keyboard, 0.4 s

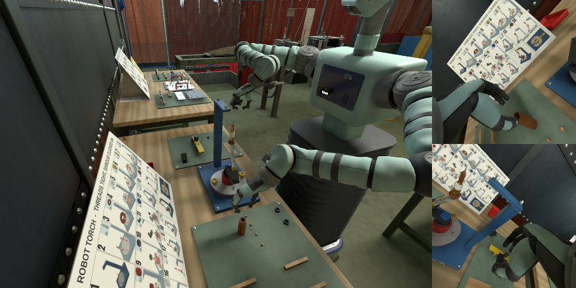R 108 345 799, -1 100 0, -100 -1 -8, 9, tips 14 24 90, 15 55 91, 6 36 62. L 96 506 418, -8 100 -5, 92 9 37, 35, tips 13 -16 105, 20 -63 105, 5 -63 105. Base. Camera 624, 1 55 84, 100 -1 0

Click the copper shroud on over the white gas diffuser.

R> a51 f50 w59 q5 L> a1 f16 s11 i3 e2 l4
